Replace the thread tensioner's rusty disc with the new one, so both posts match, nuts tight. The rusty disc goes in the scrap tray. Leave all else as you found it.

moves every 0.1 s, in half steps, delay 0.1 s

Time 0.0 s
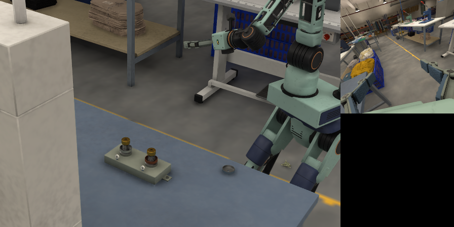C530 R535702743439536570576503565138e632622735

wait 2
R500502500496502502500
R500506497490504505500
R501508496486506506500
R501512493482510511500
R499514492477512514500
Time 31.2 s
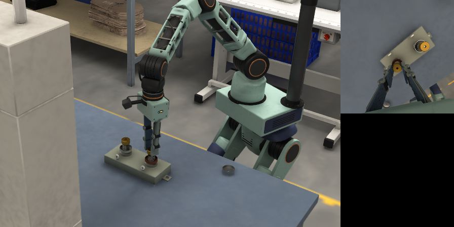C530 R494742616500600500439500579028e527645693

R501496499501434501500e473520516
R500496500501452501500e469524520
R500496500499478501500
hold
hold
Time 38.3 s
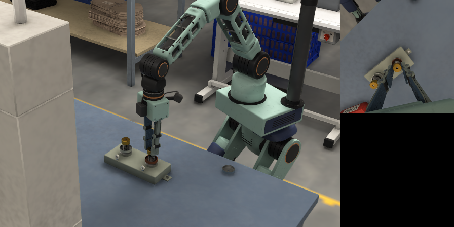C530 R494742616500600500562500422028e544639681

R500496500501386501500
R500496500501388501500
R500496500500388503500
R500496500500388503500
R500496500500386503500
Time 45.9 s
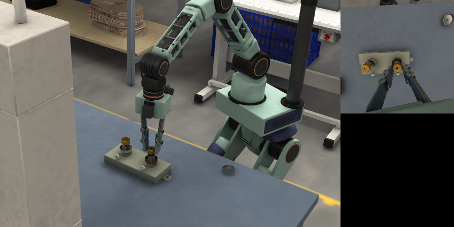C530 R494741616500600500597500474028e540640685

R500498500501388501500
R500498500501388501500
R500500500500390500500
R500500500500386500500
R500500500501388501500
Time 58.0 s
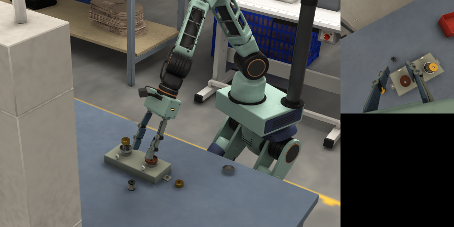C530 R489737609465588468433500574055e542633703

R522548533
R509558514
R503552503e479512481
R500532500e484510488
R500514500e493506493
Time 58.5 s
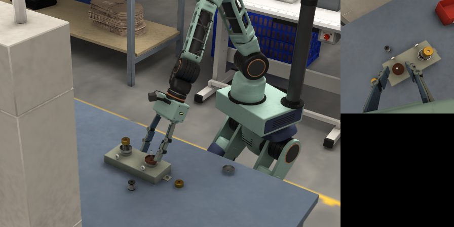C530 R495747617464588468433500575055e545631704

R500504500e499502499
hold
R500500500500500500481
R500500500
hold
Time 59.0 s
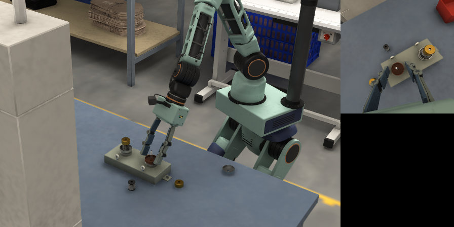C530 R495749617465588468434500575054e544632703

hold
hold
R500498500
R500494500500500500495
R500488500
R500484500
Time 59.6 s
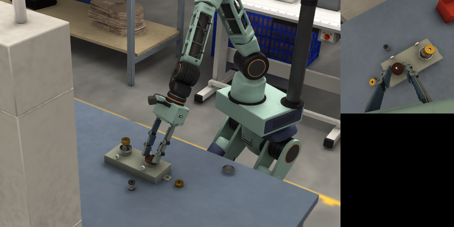C530 R495749617465588468434500575040e544632703

R500488500
R500492500
hold
hold
hold
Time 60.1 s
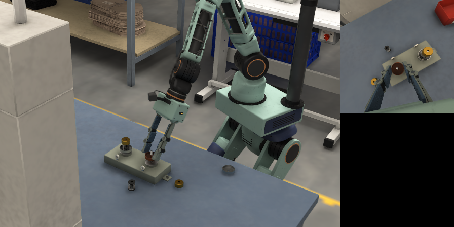C530 R495746617465588468434500575040e545631705

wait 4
R500498500
R501492501
R501476501
R500462500
R500450500
R497446500
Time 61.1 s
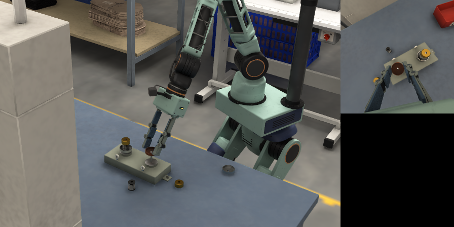C530 R495740617465588468434500575040e547630707

R486452504500502500500
R469466510500506500500
R442486518500508500500
R418502523500512500500
R401512527500514500500
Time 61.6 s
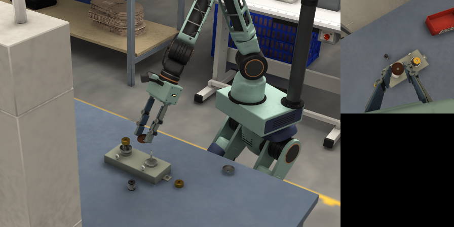C530 R486731620463588470437500578040e548629711

R401514530499514501500
R399514533500514503500
R397514532499516501500
R397514529499516501500
R397514532500514503500
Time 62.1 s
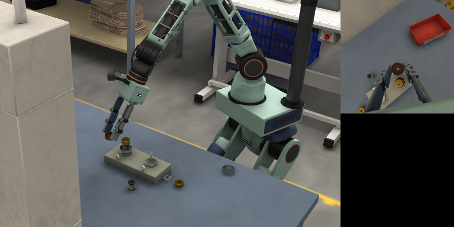C530 R459735628460588475448501586040e534636711

R400512532501514501500
R398512530500516500500
R397514529499516501500
R398514530500514503500
R401514530500514503500
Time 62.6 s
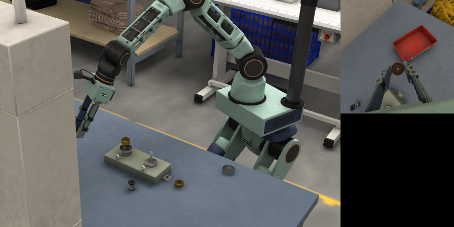C530 R431739636457588481460501592040e520647710

R403514529499514501500
R400516529499514501500
R405518528500514503500
R425528522500512503500
R447542515500508503500
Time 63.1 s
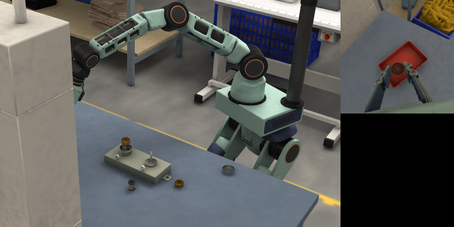C530 R405744644455588487472500596040e507664706

R472554507
R492558501
R499550499
R501534499
R501518499
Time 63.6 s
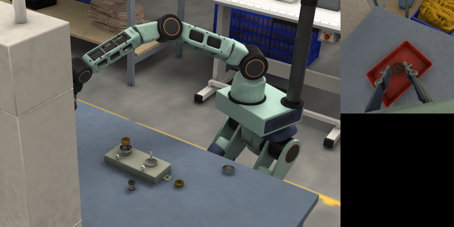C530 R400758645454588488475500597040e502675703

R500506500500502500500
hold
hold
R500500500500500500511
hold
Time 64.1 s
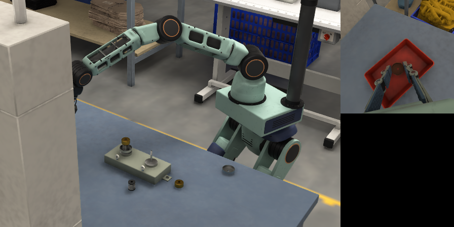C530 R400759645454588488475500597040e502675702

hold
hold
hold
R500494500
R500486500
R500468500
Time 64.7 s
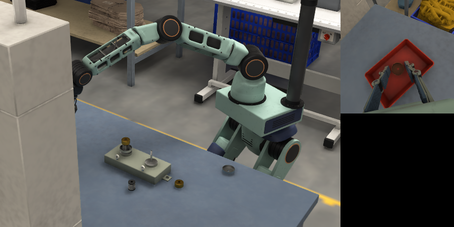C530 R400758645454588488475500597051e502675702

R501452501
R506438500500498500500
R515440498500496500506
R541452493500494500500e521452524
R569466489501490499500
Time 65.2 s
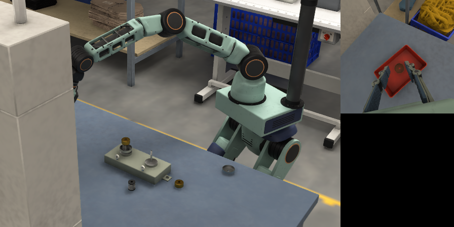C530 R402745645454588487474500596055e504669704

R591476485501484499500
R604486482500482497500
R608490484500482497500
R609488482501482499500
R608488481503482497500
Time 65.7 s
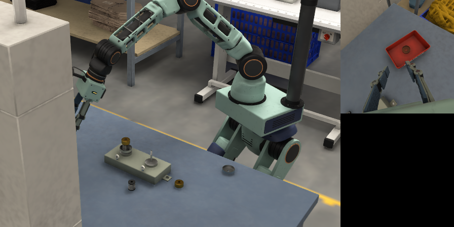C530 R428740641456588481460500592057e516651712

R611488481503480497500
R608488484501480496500
R608490484501482496500
R609494482500482497500
R609496482501482499500
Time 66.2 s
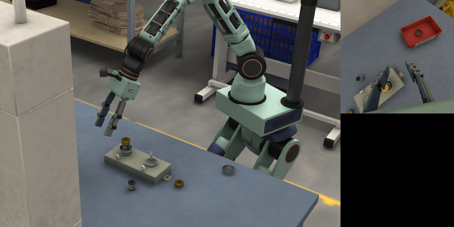C530 R458736636461589475445499583057e532637716

R605498484503482497500
R607500482501482496500
R605502481501482496500
R609502482501480499500
R611502481501480499500
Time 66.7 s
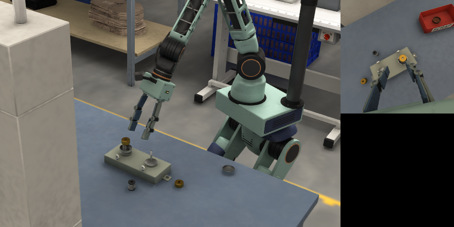C530 R487736632467589470432499573057e548628717

R609506482503482497500
R607514482501482496500
R607522482500480497500
R604528482500480497500
R607532482501480499500
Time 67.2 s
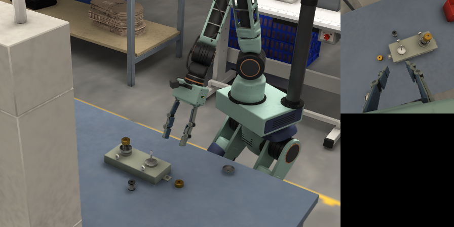C530 R516739628473590465420499560057e563624716

R604532482503482497500
R601532483501482496500
R604534482500482497500
R604534482500482497500
R594530484501484499500
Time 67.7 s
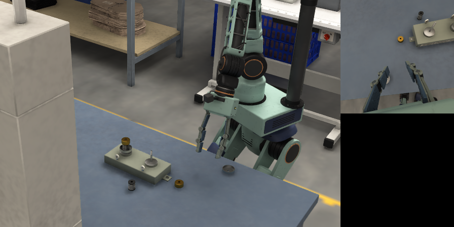C530 R544748623480590462411499546057e570623712

R576528487500486497500
R548520491500490497500
R522512496
R507508498
hold
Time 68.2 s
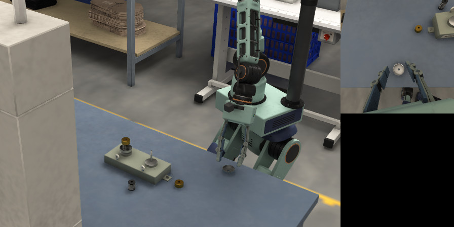C530 R558753621484591461407500538057e569623707

R500502500
hold
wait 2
R499504501
R499508501
R500516503
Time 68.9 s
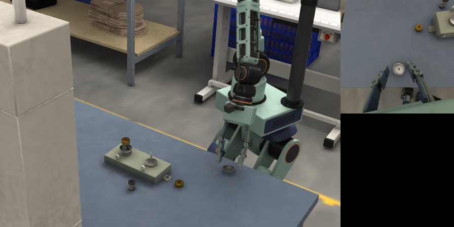C530 R558754621484591461407500538057e568624706

R500522503
R501524501
R501520501
R501514501
R500508500
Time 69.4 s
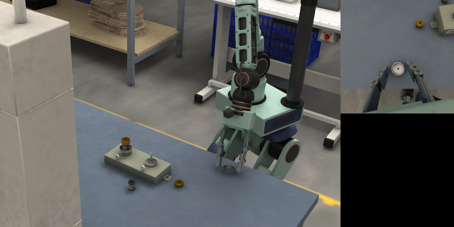C530 R558759622484591461407500538057e566625702

hold
hold
hold
R500500500500500500479
hold
hold
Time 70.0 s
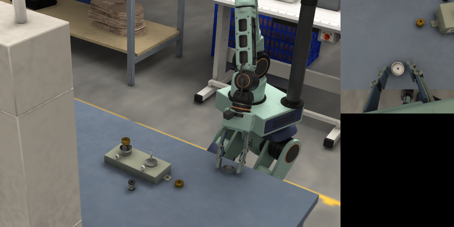C530 R558760622484591461407500538054e566625700

hold
hold
hold
R500500500500500500492
hold
hold
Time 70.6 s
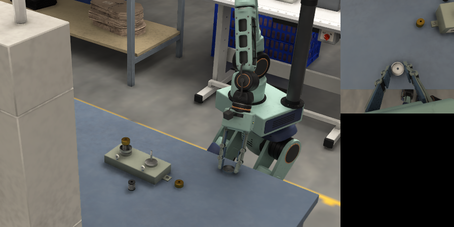C530 R558760622484591461407500538041e566625700

hold
hold
R500494500
R497488500
R487472499500502500500
R472458499500506500500
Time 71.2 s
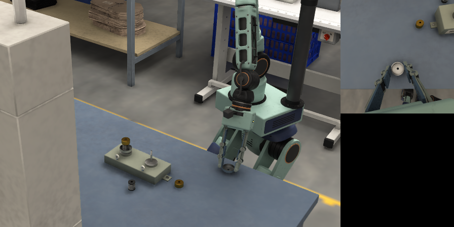C530 R557758622484591461407500538040e566625702

R446454498500512500500
R423458493500516500500
R407460493500518500500
R401462495500520500500
R398460495501522501500
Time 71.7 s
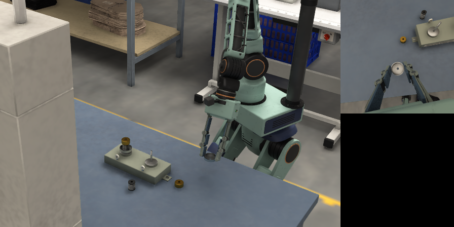C530 R539747620480591463413501550040e566624709

R396462494500522503500
R396462494499522501500
R401466495499522501500
R399474493499522501500
R402484493500520503500
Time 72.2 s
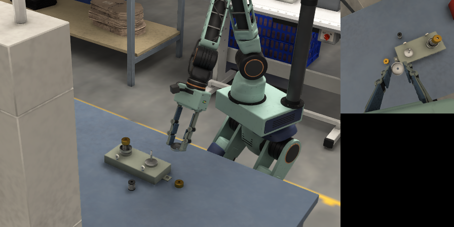C530 R512737618473591468425501566040e556626711

R417498494499516501500
R435506495499514501500
R462508498
R486506498
R500504500
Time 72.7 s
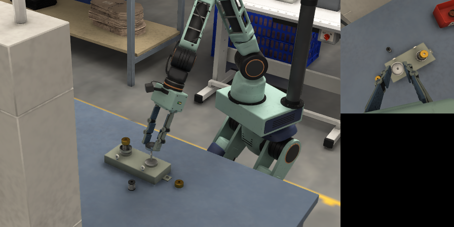C530 R494738617469591472433500575040e545630708

R503504500500502500500
hold
R500502500
hold
hold
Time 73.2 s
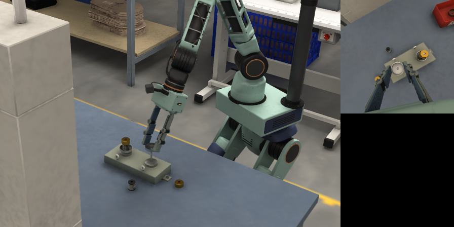C530 R495738617469591472434500575040e545630707

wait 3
R500502500
R500506500
R500510500
R500512500
R500518500
R500526500
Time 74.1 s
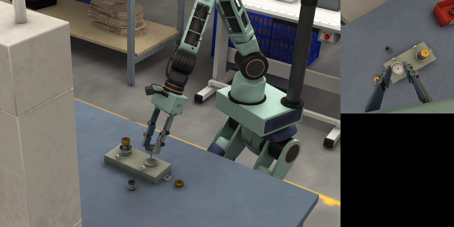C530 R494740617469591472434500575040e545631707

R499530499
R500532500
R500530500
R500524500
R500512500
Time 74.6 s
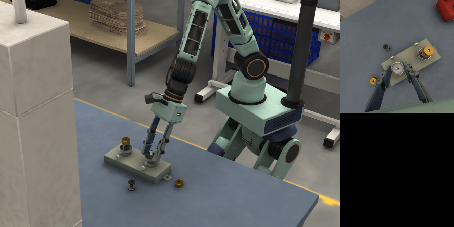C530 R494748617469591472434500575040e542633704

R500506500
hold
hold
R500500500500500500511
hold
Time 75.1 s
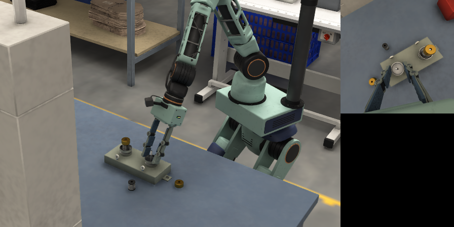C530 R494750617469591472434500575040e541633703

R500500500
hold
hold
R500496500
R500488500
R500468500
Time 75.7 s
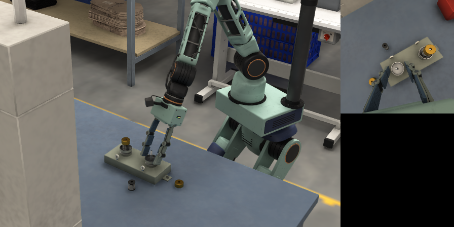C530 R494750617469591472434500575052e541633703

R499448499
R494444489
R486452477500498500486
R470474452499498501500
R458498430497498503500
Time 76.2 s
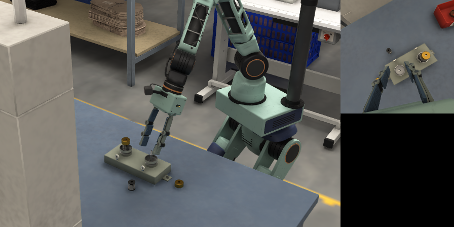C530 R493738615469591472434500575050e543631706

R454530422496498504500
R456550429496498504500
R466558445496498504500
R475556459496498504500
R487538478
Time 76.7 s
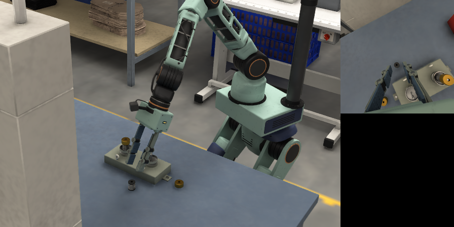C530 R482746597467589469432500573038e530643693

R495518493
R500506500
hold
hold
R500500500
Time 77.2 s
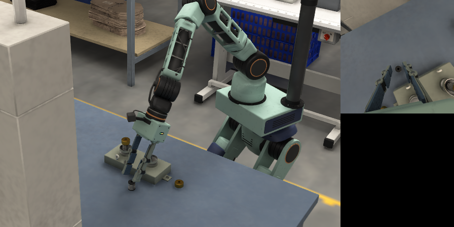C530 R480751594466588468432500573038e529646689

hold
R500504500
R500508500
R500516500
R500522500
R501524499
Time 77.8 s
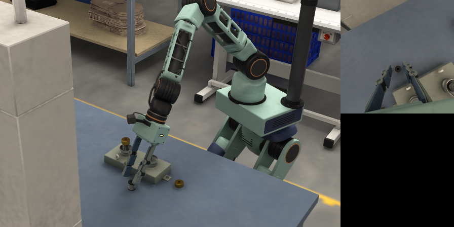C530 R480754594466588468432500573038e528647689

R501520499
R501514501
R501508501
hold
hold
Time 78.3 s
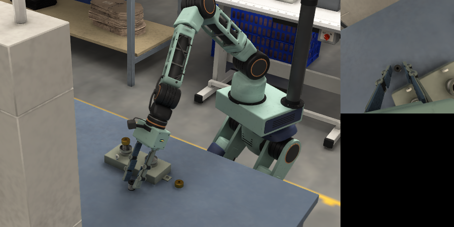C530 R481758594466588468432500573038e528648687

R499500499500500500479
hold
R500500500
hold
hold
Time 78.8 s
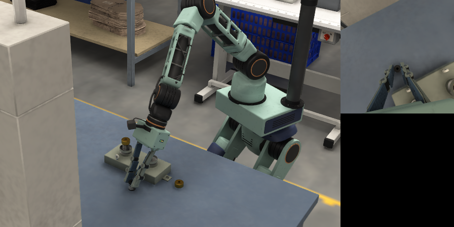C530 R481758594466588468432500573021e528648687

hold
R500500500500500500493
hold
R500500500500500500504
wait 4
R500494500
R500484500
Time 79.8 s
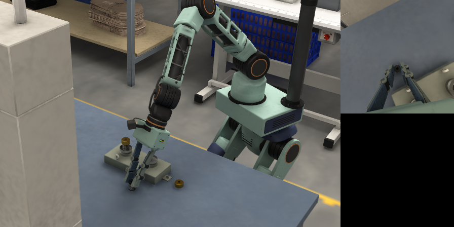C530 R481758594466588468432500573021e528648687

R500464500
R502446504
R506436514
R513436522
R520442531500502500500
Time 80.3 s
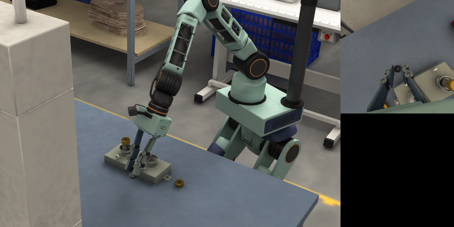C530 R482745596466588468432500573021e530644692

R524448540
R528458546
R531468549501502499500
R533480553
R532494555
